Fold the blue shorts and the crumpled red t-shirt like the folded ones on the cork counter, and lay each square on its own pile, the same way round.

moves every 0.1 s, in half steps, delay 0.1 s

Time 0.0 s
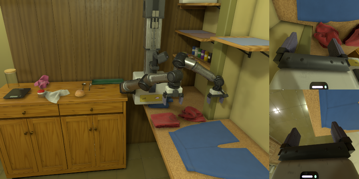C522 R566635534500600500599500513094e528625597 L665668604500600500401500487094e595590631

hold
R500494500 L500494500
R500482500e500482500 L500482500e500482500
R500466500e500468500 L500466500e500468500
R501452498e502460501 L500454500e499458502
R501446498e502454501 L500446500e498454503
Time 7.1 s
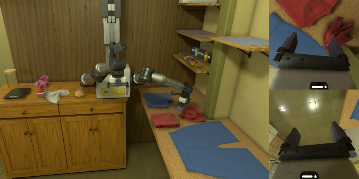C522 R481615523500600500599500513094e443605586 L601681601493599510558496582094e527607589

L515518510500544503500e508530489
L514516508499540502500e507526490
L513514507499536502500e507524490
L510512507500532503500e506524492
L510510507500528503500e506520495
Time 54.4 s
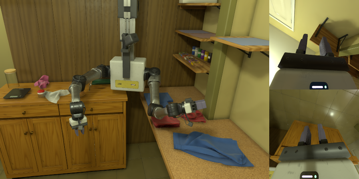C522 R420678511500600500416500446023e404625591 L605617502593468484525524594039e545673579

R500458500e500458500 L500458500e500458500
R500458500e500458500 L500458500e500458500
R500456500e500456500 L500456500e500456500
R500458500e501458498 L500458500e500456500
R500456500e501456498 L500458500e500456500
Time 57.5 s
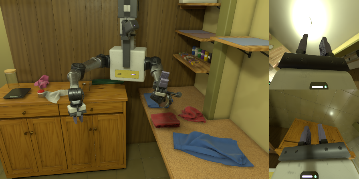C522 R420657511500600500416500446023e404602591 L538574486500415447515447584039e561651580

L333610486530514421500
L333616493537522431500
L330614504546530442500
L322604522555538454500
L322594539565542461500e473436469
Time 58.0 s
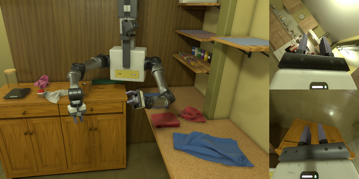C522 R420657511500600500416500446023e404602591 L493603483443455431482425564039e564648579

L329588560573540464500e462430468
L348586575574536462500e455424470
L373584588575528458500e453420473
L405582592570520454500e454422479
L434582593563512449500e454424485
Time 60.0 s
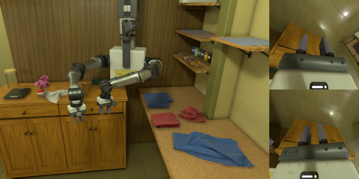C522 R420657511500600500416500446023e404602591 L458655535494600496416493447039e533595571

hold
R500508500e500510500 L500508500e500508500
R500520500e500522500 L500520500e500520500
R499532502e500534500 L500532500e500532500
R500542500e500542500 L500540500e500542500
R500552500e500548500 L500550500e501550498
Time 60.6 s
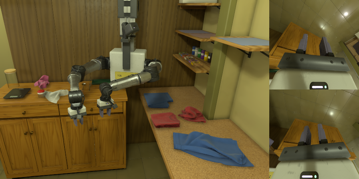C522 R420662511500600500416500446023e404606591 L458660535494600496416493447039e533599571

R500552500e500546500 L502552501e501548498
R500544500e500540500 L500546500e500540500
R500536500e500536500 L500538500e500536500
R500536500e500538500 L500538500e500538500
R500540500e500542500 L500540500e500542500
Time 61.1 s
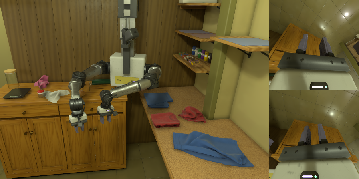C522 R420674511500600500416500446023e404618591 L458673535494600496416493447039e533611570

R500542500e500542500 L500540500e500542500
R500542500e500540500 L500540500e500540500
R500540500e500540500 L500540500e500540500
R500540500e500542500 L500542500e500542500
R500540500e500542500 L499540502e500542500
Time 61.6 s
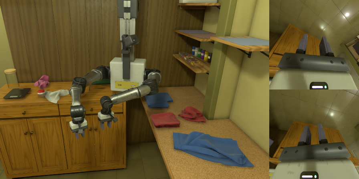C522 R420686511500600500416500446023e404629591 L458684535494600496416493447039e533622570

R500540500e500540500 L500540500e500540500
R500540500e500540500 L500540500e500540500
R500536500e500538500 L500534500e500538500
R500524500e500530500 L500524500e500530500
R500510500
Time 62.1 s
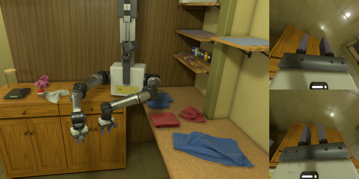C522 R420696511500600500416500446023e404640591 L458694535494600496416493447039e533633570

hold
L498500499
L500504500
hold
hold
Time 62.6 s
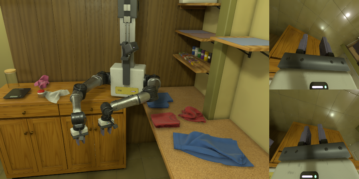C522 R420697511500600500416500446023e404642591 L458695535494600496416493447039e533635570

B500500504
B500500512
B500500523
B500500534
B500500544
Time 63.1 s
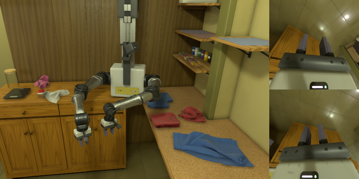C522 R428697508500600500418500442023e407642588 L465695533494600496418493443039e537635572

B500500553
B500500560
B500500566
B500500571
B500500576
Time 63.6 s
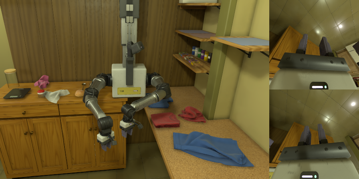C522 R468697498500600500433501426023e428642572 L498695531495600495433493426039e559635583

B500500579
B500500580
B500500579
B500500578
B500500575
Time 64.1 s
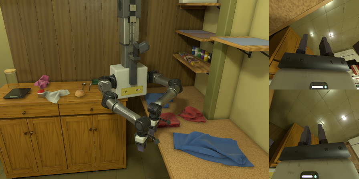C522 R523697499500600500458501409023e463642558 L542695539497600493457493410039e585635607

B500500570
B500500564
B500500556
B500500548
B500500540
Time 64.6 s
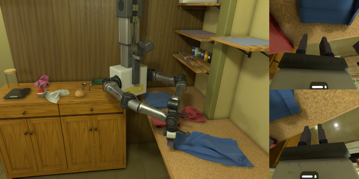C522 R566697512500600500481500402023e495642555 L575695555499600493480493402039e600635633

B500500530
B500500519
B500500509
hold
hold
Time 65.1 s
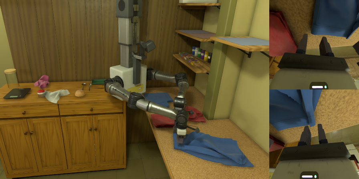C522 R580697518500600500489500401023e508642555 L585695562499600493489493401039e605635644

hold
hold
R500506500 L501510498500500500508
R498514499 L500520497500500500517
R497520500 L499528494
R497522500500502500500 L497530493502500501525
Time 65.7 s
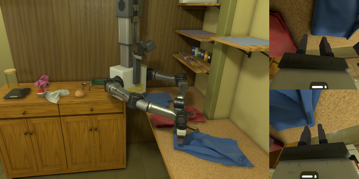C522 R580698518500600500489500401023e507643555 L585697562499600493488493401039e604636643

R498522499 L499532492
R498524499 L500534493501500498522
R498526499 L499536494501502498500
R497526500 L499532494500502500512
R498522499 L501528496
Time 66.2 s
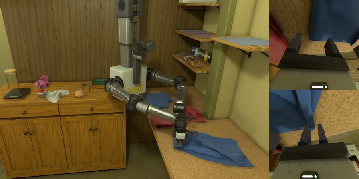C522 R579705518500600500488501401023e507646555 L585706560500600495488495401072e602642641

R500520500500502500500 L500524497
R500518500 L500520500
R500518500 L500518500
R500516500 L500514500
R500514500 L498512499
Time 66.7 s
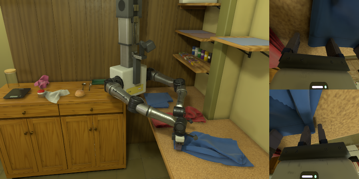C522 R579711518500600501487501401023e508650556 L585713559499600494488494401080e601647640

R500512500 L500510500
R500510500 L500508500e496498495
hold
hold
hold
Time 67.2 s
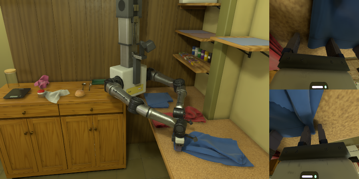C522 R579713518500600501487501401023e508651556 L585714559499600494488494401080e601647639

L500502503503500500496
R500502497 L500502503503500500491
L499504504
R500502497 L500504507500500500487
L501502508
R498502499 L502504511502500501495
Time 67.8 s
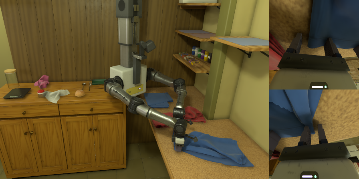C522 R579713517500600501488501401023e509651556 L585714560500600494487494401068e601647640

R500502497 L502502511
R500500497 L502502511503500500495
R500500497 L502504511
R498500496 L500504510503500500495
R500502497 L501502508
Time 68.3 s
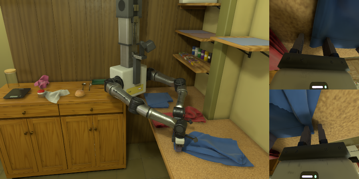C522 R579713516500600501487501401023e509652556 L585714562499600494487494401055e603646641

R498502499 L502504511502500501495
R500502500 L502504511
R498502499 L501502508503498500495
L500502507
R500502500 L500504507
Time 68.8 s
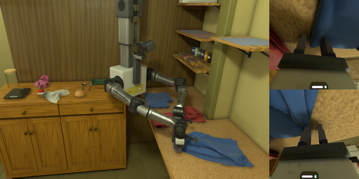C522 R579713515500600501487501401023e510652557 L585714563499600494488494401045e604646642

L501504506500500500500
hold
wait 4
R499502502
hold
hold
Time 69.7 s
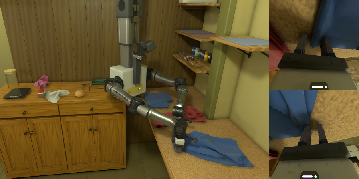C522 R579713515500600501487501401023e510652557 L585714564500600494488494401045e604646643

hold
R499492504
R499484504
R499476504
R500474507
R500478507
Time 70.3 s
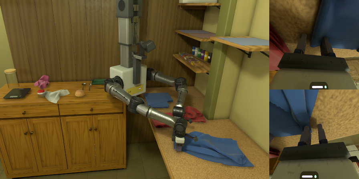C522 R579710516500600500488500401023e509650556 L585714564500600494488494401045e604646643

R500484510
R502494521
R505500531
R504506532
R503508530
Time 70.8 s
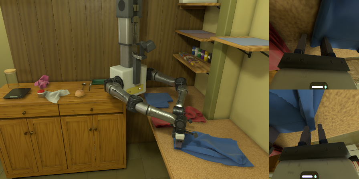C522 R579706521500600500487500401023e506647554 L585714564500600494488494401045e604646643

R502512521
R502516511500500500500
R501520506
R500522503
R500520503
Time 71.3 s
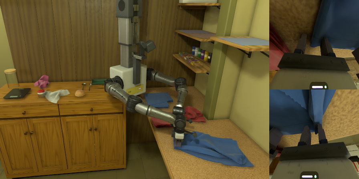C522 R580710525500600500487500401023e505647553 L585714564500600494488494401045e604646643

R500516503
R498510499
R497506493
R498504486
R497502480
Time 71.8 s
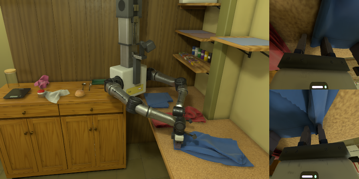C522 R580713524500600500487500401023e505649554 L585714564500600494488494401045e604646643

R495502477
R496502475
R495502472
R497502470
R497502470
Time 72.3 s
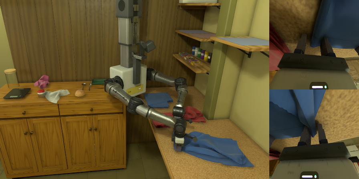C522 R579713518500600501488501401024e508651556 L585714564500600494488494401045e604646643

R496502475
R498502476
R496502478
R499504484
R498502486
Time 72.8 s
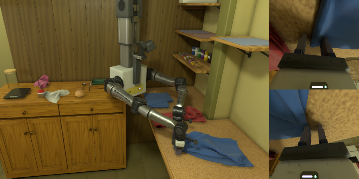C522 R578714511500600501487501401023e514655560 L585714564500600494488494401045e604646643

R499492494
R500482500
R498470499
R500464503
R500466503
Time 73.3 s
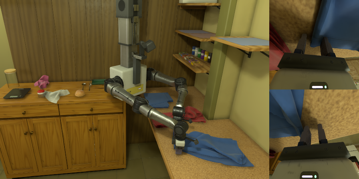C522 R578710509500600500488500401023e516654562 L585714564500600494488494401044e604646643

R499474502
R500486503
R499496502
hold
hold
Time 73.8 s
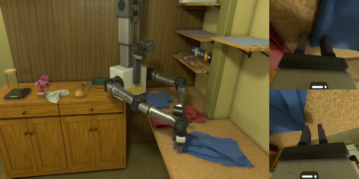C522 R578704510500600500487500401023e514650560 L585714564500600494488494401045e604646643

R497498500500500500503 L502500501500500500504
R496494499500500500504 L501496498497500500508
R492492497 L502496497496500502500
R492492497 L503496495496500502510
R492490497 L501498496
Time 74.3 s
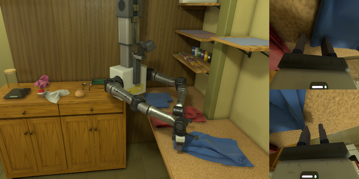C522 R577703509500600500487500401027e512649558 L585714563499600492488492401053e605645643

R490490497500500500504 L500502497500500500503
R488490496 L500506497
R488488496 L500506497501500498500
R490486497 L500506497
R491488496500500500504 L500504497503500500500
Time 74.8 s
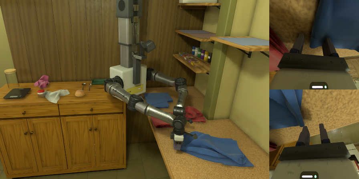C522 R574700508500600500488500401031e507645555 L586714562499600492488492401058e604646643

R491490496 L500504497502500501500
R490490497 L499504494500500500493
R491490499 L499504494
R492492497500500500504 L497502493497500500488
R494494498 L497502493
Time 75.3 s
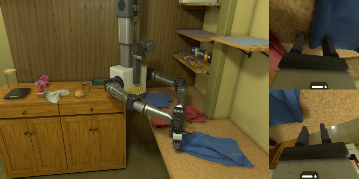C522 R572697508500600500487500401035e504644553 L585714561499600492488492401058e603647642

R496496499 L499504494500500500491
R497498500 L498504496500500500500
L500504497497500500493
L499504494
L498504496499500502496
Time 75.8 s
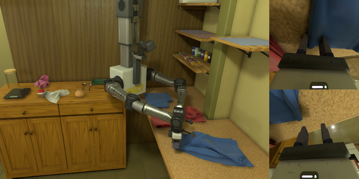C522 R571696507500600500487500401039e503643552 L585714560499599489488489401034e603647641

L498502496497500500500
L500504497497500500495
L499504494496500502500
L499504494494500501495
L499504494494500501500
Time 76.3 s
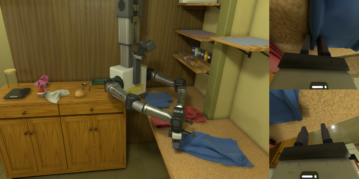C522 R571696507500600500487500401039e503643552 L585714558498599487488486402025e603648642

L498504496494500501495
R500500500 L498504496494500501500
L498504496494500501492
L498504496
L500504497497500500495
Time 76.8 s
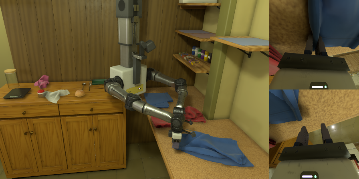C522 R571696507500600500487500401039e503643552 L585714557498598481488481403011e604648642

L499504494499500502495
L499504494499500502495
L498504496500500500495
L498504499500500500495
hold
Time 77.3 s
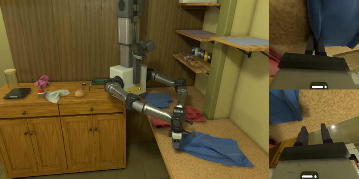C522 R571696507500600500487500401039e503643552 L585714556498598480488480403009e604648642

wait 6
R500498497
hold
hold
hold
L498502499503496500500
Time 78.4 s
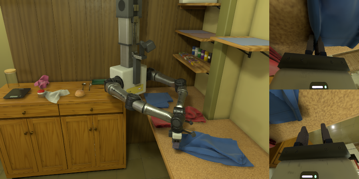C522 R571696507500600500487500401039e503643552 L585714556498598480488479403009e604648642

L497500500507490500500
R498500499 L496498499510486500500
L496496499510486500500e483488486
L496494502510486500500
L499496502508488499500
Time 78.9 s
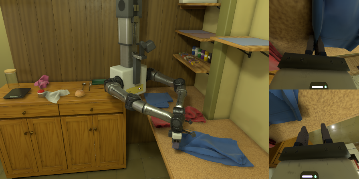C522 R571696507500600500487500401039e503643552 L584713556500599486498486401009e601647640

L497498500506492499500
hold
hold
hold
B498497500
B492488500
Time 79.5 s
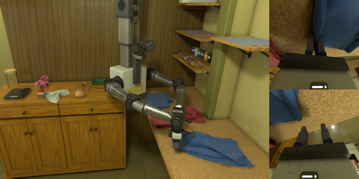C522 R571696507500600500487500401039e503643552 L584712556501599489503489401009e599646639

B483475500
B474464500
B469457500
L493502503 B468454500
R500500500 B470457500
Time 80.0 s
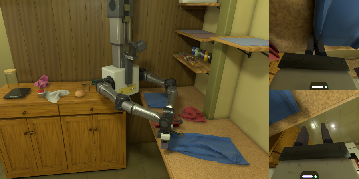C522 R550696504500600500487500401039e486643550 L564713554501599489503489401009e582646636

B474463500
B480473500
B489485500
hold
hold
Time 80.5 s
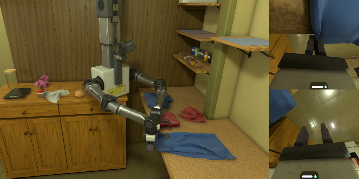C522 R531696502500600500487500401039e464643547 L544713551501599489503489401009e561646634

hold
hold
hold
hold
hold
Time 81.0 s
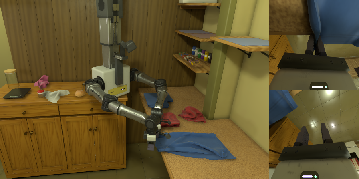C522 R532696502500600500487500401039e464643547 L546712551501599489503489401009e561646634

hold
R502504504509508491500
R504506508516516484500
R503510510520520482500
R503510512521518481500
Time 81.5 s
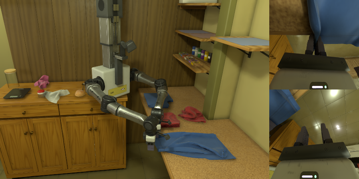C522 R533697503508599507480509402039e463644546 L545712551501599489503489401009e561646634

R503512512521518481500
R505512511521518481500
R503514512521518481500
R503514512521520481500
R503514512521520481500
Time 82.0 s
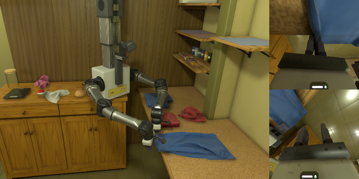C522 R534700506528593524467532411039e455649543 L546712551501599489503489401009e561646634

R503514512521518481500
R505514513520518482500
R505514513520518482500
R505516513521518481500
R502514514521520481500
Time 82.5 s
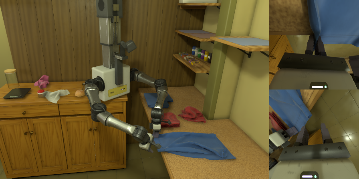C522 R535704510548581534460555426039e447656540 L546712551501599489503489401009e561646634

R503514512521520481500
R503514512520518480500
R505516513518518481500
R503514512520520482500
R505512511521518481500
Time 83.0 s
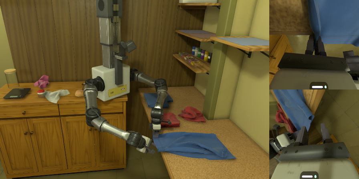C522 R536708513567564538460574446039e437665539 L545712551501599489503489401009e561646634

R505512511521518481500
R506514512521518481500
R505512511521518481500
R503510510521520481500
R504508508521520481500
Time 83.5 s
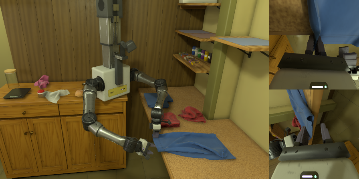C522 R537711516583543535467589469039e431675540 L546712551501599489503489401009e561646634

R504508508520518480500
R505508506518518481500
R505506506520520482500
R506504505520518482500
R508504506513510489500
